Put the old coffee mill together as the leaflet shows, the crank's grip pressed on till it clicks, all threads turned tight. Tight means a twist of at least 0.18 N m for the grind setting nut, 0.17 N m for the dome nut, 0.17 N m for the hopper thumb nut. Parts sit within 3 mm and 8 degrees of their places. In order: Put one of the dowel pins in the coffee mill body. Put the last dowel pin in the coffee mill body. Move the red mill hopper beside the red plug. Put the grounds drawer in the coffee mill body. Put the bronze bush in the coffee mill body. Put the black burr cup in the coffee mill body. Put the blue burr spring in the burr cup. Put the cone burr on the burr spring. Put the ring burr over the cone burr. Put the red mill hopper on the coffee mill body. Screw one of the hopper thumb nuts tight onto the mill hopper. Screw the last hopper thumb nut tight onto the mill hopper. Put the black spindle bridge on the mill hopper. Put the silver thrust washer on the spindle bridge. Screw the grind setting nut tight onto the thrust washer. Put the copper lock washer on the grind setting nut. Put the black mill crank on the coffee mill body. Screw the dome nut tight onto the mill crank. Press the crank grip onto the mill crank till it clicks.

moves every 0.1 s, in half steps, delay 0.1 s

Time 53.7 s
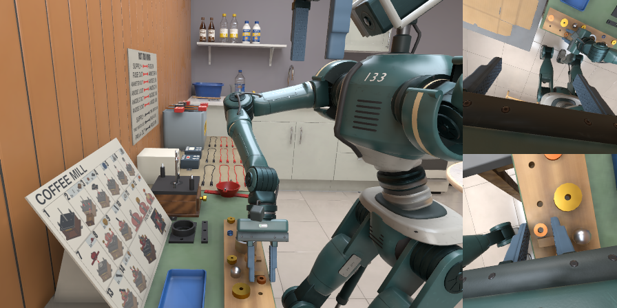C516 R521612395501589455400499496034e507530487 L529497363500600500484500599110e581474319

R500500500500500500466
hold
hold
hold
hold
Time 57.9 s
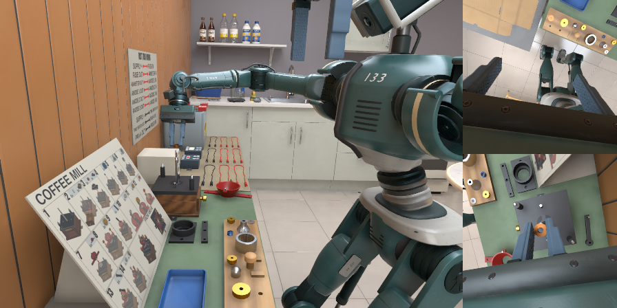C516 R458564496501590456400500497019e527509549 L529497363500600500484500599110e581474319

R500518496
R500522500
R500528500
R500536500
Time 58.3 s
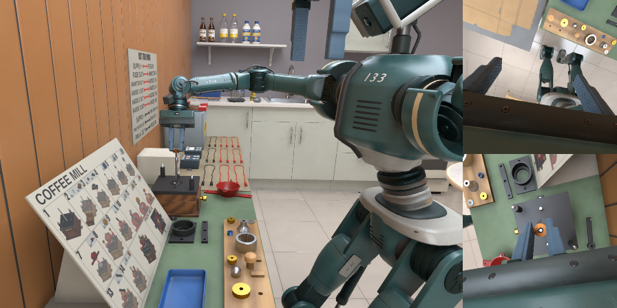C516 R458569495501590456400500497019e527511549 L529497363500600500484500599110e581474319

R500548500
R500558500
R500566500
R500568500e495520493
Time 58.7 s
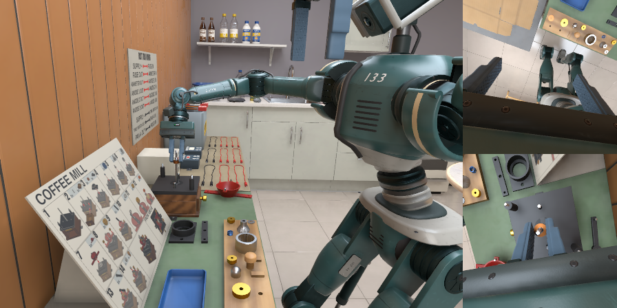C516 R458580495502590455400500496019e526516548 L529497363500600500484500599110e581474319

R501560502e495516493
R501548502
R500534500
R500522500
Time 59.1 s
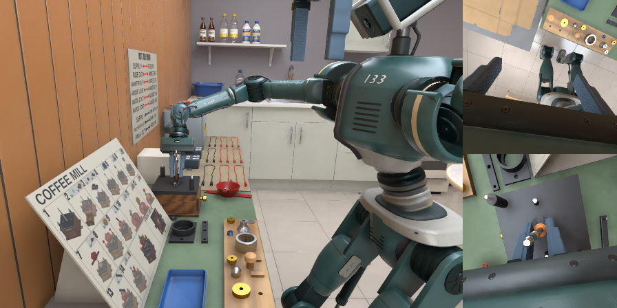C516 R458592495502589455400500496019e524520546 L529497363500600500484500599110e581475320

R500510500
hold
hold
R500502500500500500510
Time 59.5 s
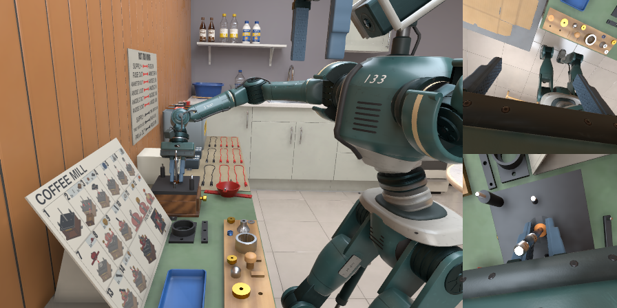C516 R458594495501590455400500496019e524520546 L529497363500600500484500599110e581475320

hold
hold
hold
R502498499
R500476500
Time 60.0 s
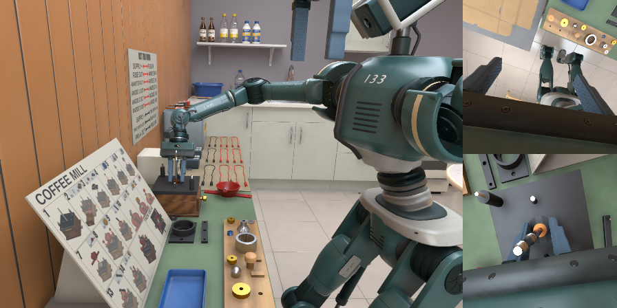C516 R458594495501590455400500496029e524520546 L529497363500600500484500599110e581475320

R500448500
R500424494500502500500
R498412486500506500506
R496422474500510500500
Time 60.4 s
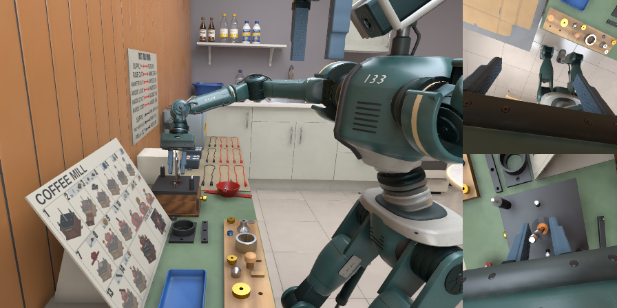C516 R458582494501590455400500498029e526515548 L529497363500600500484500599110e581475320

R494444459500516500510
R491474443500522500500
R491498432500528500509e483484481
R496518424500532500500
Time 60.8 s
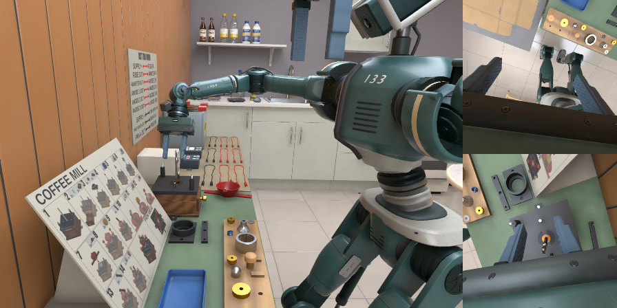C516 R457572484494590456401499512047e524510546 L529497363500600500484500599110e581474320

R502530421500534500509
R514538425500534500500
R527536428498534501509
R538542434498534501500
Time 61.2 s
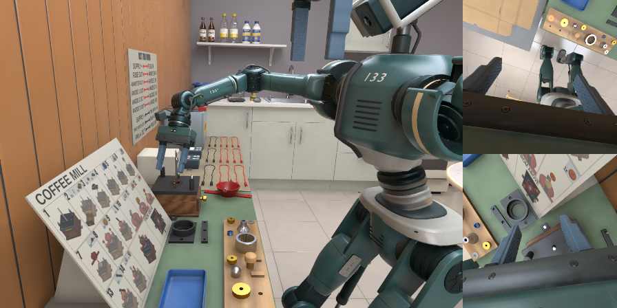C516 R459578467483590459407499536065e520509541 L529497363500600500484500599110e581474319

R542550439500534500505
R538564450500528500500e476502464
R531574461497522499500e476516462
R522580474497516499500e481528471
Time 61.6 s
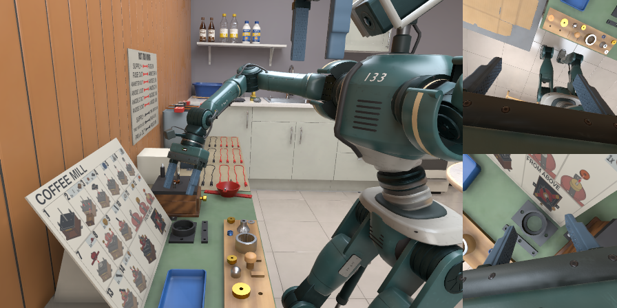C516 R467591455474589464417499556074e515510533 L529496363500600500484500599110e581474319

R512578486500510500500e483538475
R506560493e490532480
R501538497500502500503e496522491
R501520502e499512498
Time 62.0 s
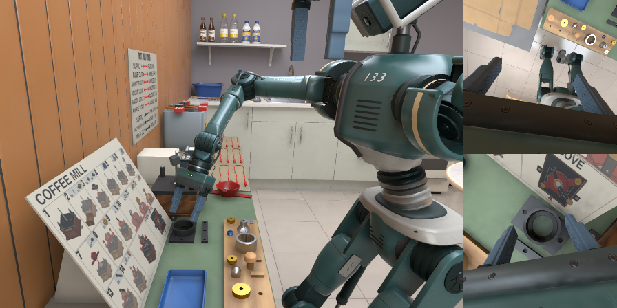C516 R470606452472589465421499561074e513517529 L529496363500600500484500599110e581474319

Re500504500
hold
R500498500
hold
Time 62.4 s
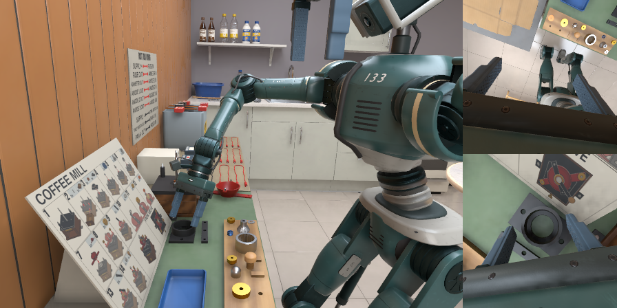C516 R470607452472589465421499561077e513517529 L529497363500600500484500599110e581474319

hold
R500518500
R500532500
R500532500
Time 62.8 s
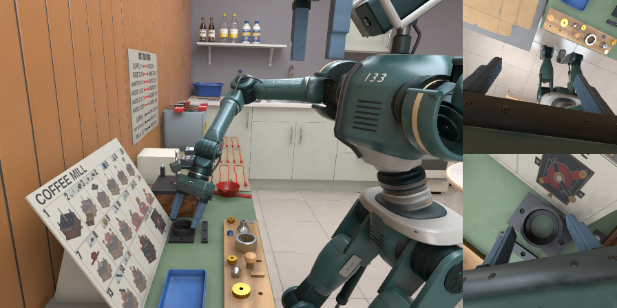C516 R470611452472589465421499561077e513519528 L529497363500600500484500599110e581474319

R498522501
R500512500
hold
hold
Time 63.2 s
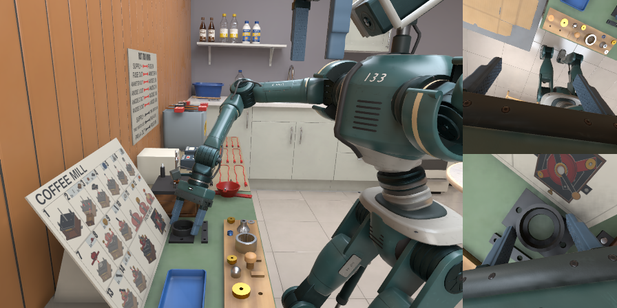C516 R470614452472589465421499561077e513521528 L529497363500600500484500599110e581474319

R500500500500500500460
R500500500500500500460
R500500500500500500460
R500500500500498500460
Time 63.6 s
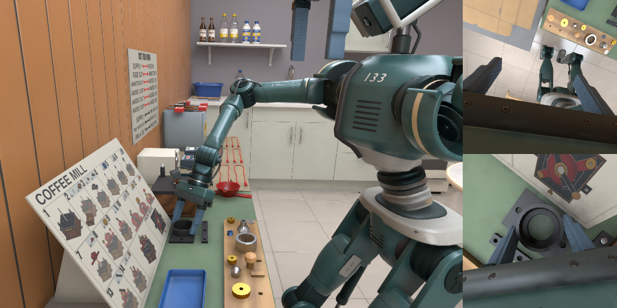C516 R470614452472589465421499561066e513521528 L529497363500600500484500599110e581474319

R500496500500500500490
R500476500500500500490e499478503
R498450501500500500490 Le500498500
R496420502498500501500
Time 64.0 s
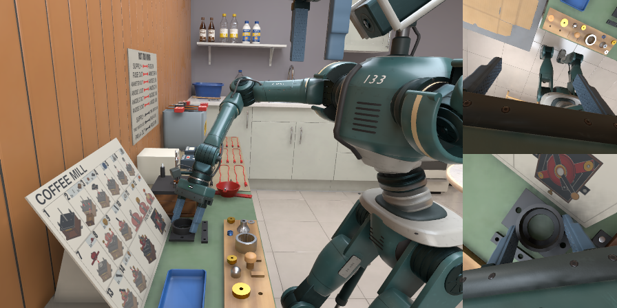C516 R470607452472589465421499561066e513517528 L529496363500600500484500599110e581475320

R493400505
R489398515
R480400524
R473408535
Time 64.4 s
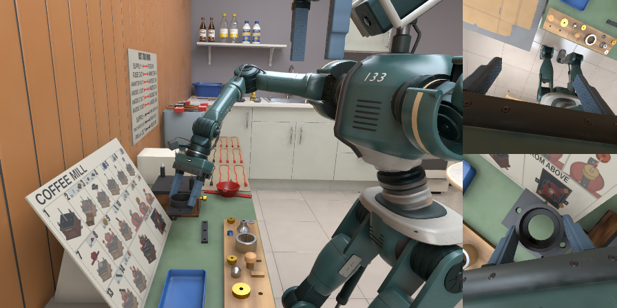C516 R467588455472589465421499561066e517507535 L529497363500600500484500599110e581474319

R466414544
R460422554
R459430563
R467434568
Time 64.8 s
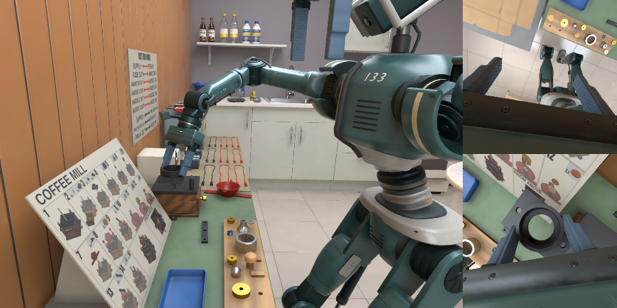C516 R459571467472589465421499561066e522503542 L529497363500600500484500599110e581474319

R478434572
R491436577
R503446579
R505466569
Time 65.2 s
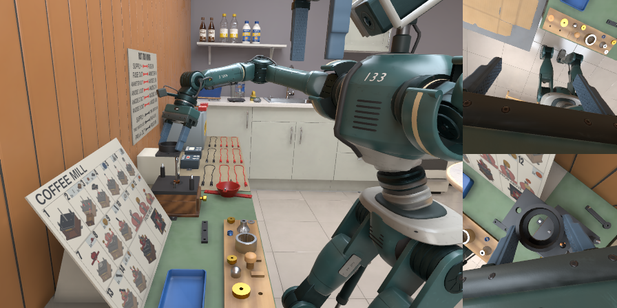C516 R456557486472589465421499561066e530502551 L529497363500600500484500599110e581474319

R506488560e528502525
R506518545e521508519
R506544534e515516515
R503566523e506522508
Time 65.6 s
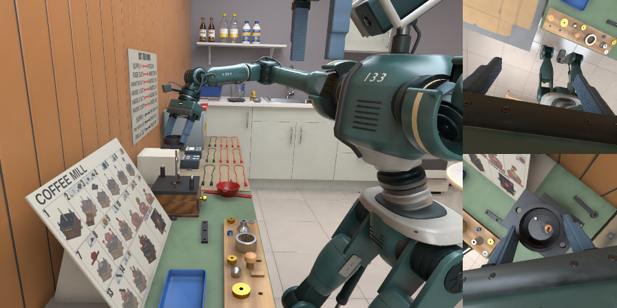C516 R457562494472589465421499561066e535504556 L529497363500600500484500599110e581474319

R503578512e499524503
R502580504e492522497
R501574502
R500556500
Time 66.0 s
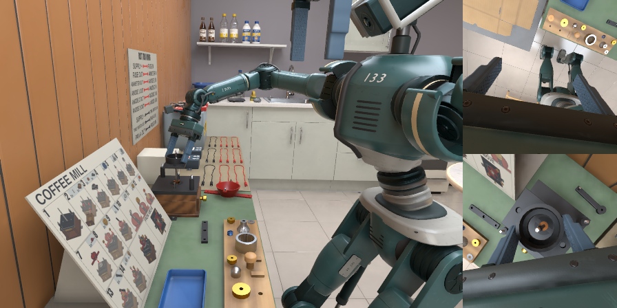C516 R457581496472589465421499561066e534509555 L529497363500600500484500599110e581474319

R502536499
R502516499
hold
hold
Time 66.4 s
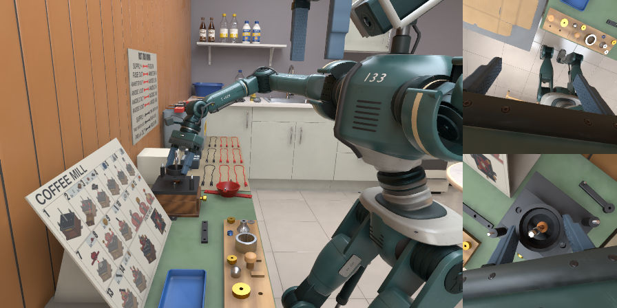C516 R457585496472589465421499561066e533511554 L529497363500600500484500599110e581474319

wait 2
R500498500
R501502502
R503506501
R503508501
R502508499
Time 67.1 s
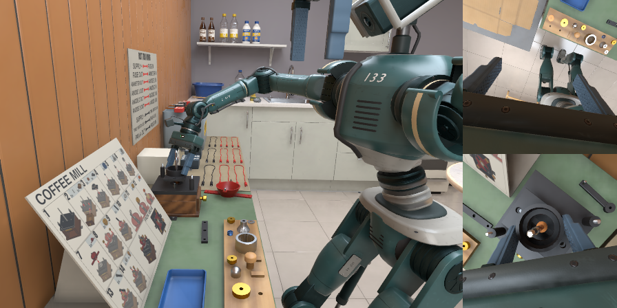C516 R458586496472589465421499561066e533511554 L529497363500600500484500599110e581474319

R500508500
R500506500
R500506500
R500506500
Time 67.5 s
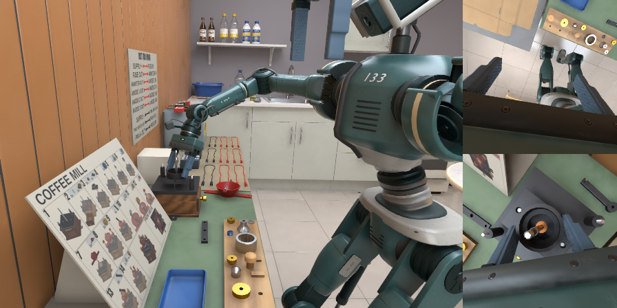C516 R458589496472589465421499561066e532512554 L529497363500600500484500599110e581474319

R500508500
R502508499
R502506499
R500506500
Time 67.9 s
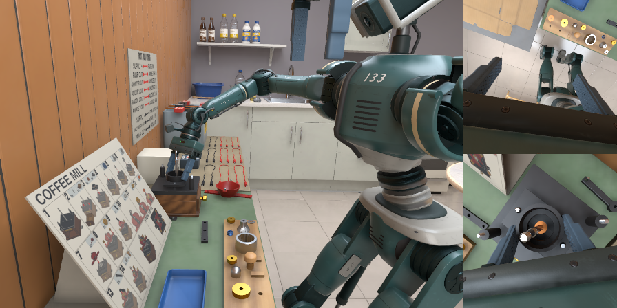C516 R458591496472589465421499561066e532513554 L529497363500600500484500599110e581474319

R500506500
R500504500
hold
hold
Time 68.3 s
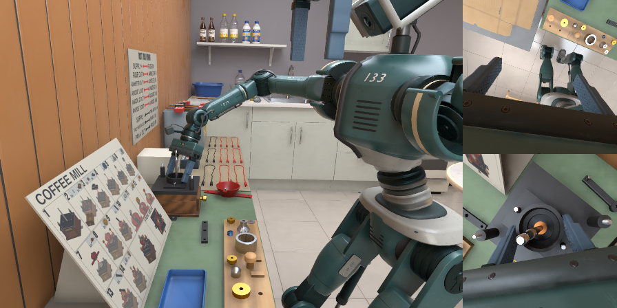C516 R458592496472589465421499561066e532513553 L529497363500600500484500599110e581474319

R502502499500498500510
hold
hold
R501500502
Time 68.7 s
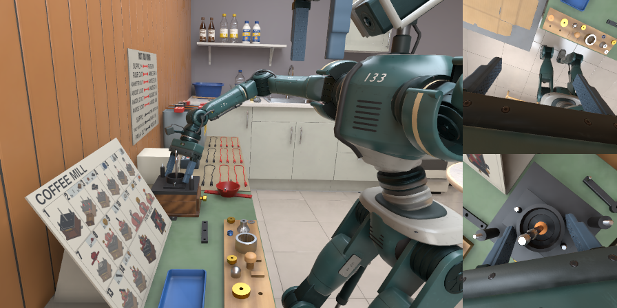C516 R458592496472589465420499560076e531513553 L529497363500600500484500599110e581474319

R501496502
R500472500
R500444500
R499416498
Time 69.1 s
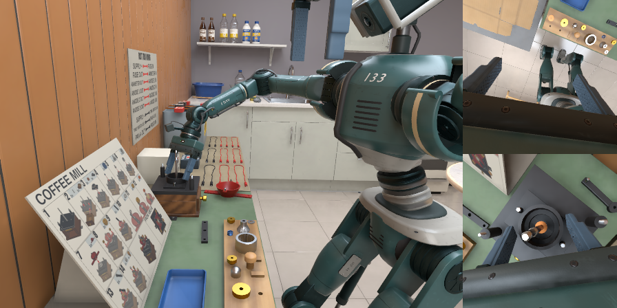C516 R458584496472589465420499560076e533512555 L529497363500600500484500599110e581474319

R500402496500500500497e511464506
R504410483
R508430468499498498495
R513460449499494498500
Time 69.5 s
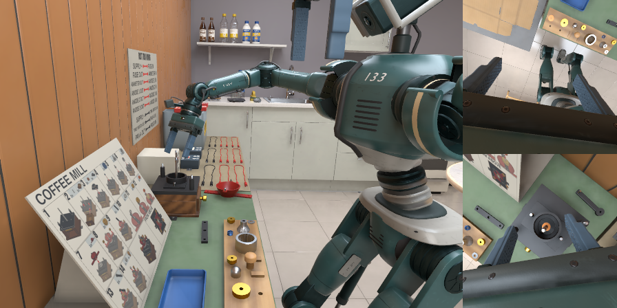C516 R459566491473589464420499560068e535505555 L529497363500600500484500599110e581474319

R515486433500492500494
R519516416500492500500
R523538408500490500493
R530552410500490500500e458500457
